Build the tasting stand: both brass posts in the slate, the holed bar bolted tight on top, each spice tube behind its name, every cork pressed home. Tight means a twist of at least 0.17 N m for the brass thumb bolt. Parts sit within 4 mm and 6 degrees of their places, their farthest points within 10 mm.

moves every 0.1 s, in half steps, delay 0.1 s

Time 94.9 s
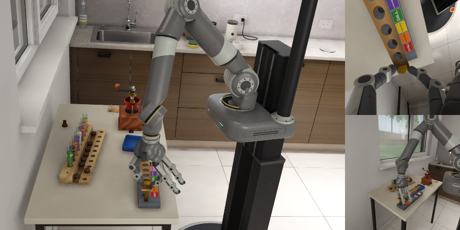C527 R498737575500600500597500478030t500472676i530625657m500525678r470625657e516588631

R500500500500408500500
R499500498500420500500t500506500m500495500
R500504500500440500500
R500506500500460500500t500506500m500495500
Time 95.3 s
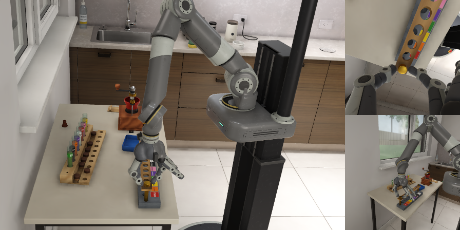C527 R498737575500600500588500547028t500473676i530625657m500524678r470625657e512591636

R500504500500480500500t500502500m500495500
Rt500504498i500499501m500495498
Rt500508497i500494505m500488495r500496503
Rt500512495i500493506m500482492r500492507
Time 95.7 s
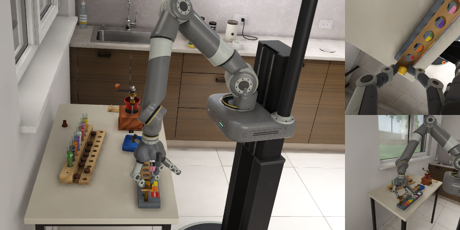C527 R498738575500600500577500563020t500477676i530624657m500521678r470624657e511592637

Ri500492506m500483493r500493506
Rt500512496i500492506r500492506
R500498500500506500500i500492506m500483494r500492506
R500498500500524500500i500492505r500492506
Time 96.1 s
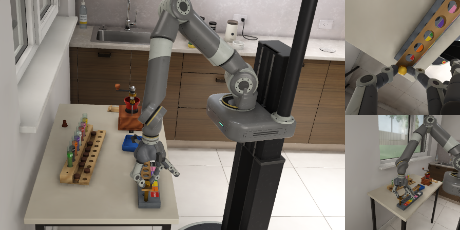C527 R498738575500600500578500563019t500478676i530616664m500520678r470616664e511592636

R500500500500546500500i500492505r500492505
R501500502500574500500i500492505r500495503
R500498500500594500500i500492505
R500500500500600500500i500492504r500496502
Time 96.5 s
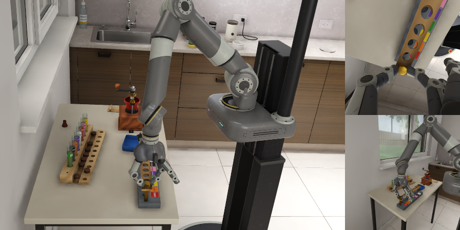C527 R498738575500600500595500532019t500478676i530606670m500520678r470606671e513591634

R500500500500602500500i500492504r500495503
R500498500500602500500
R500498500500602500500i500496502r500496502
R500500500500600500500
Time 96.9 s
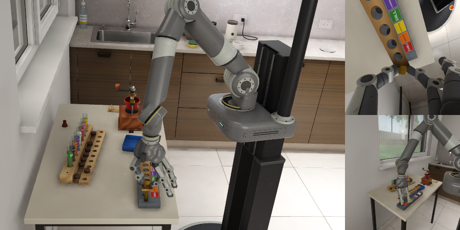C527 R498738575500600500585500447019t500478676i530596676m500520678r470602674e518587627

R500500500500600500500
R499498498500602500500t500511496m500482493r500498501
R497498500500602500500
R498500501500602500500
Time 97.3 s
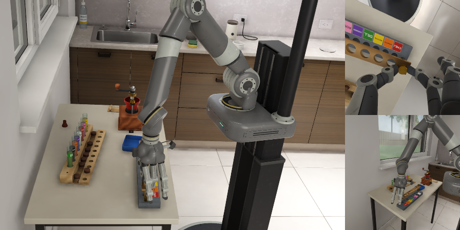C527 R498738575500600500533500405019t500478676i530595676m500520678r470599675e522585622

R498498501500602500500
R498498501500602500500
R498498501500600500500
R498498501500600500500
